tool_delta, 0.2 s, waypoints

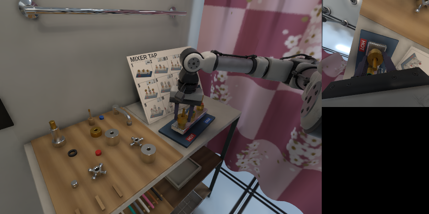R 103 367 519, 0 100 0, -98 0 18, 41. Base. Camera 451, 3 53 85, 100 -5 0

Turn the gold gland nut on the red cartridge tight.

R502499500500500556460 B500500500
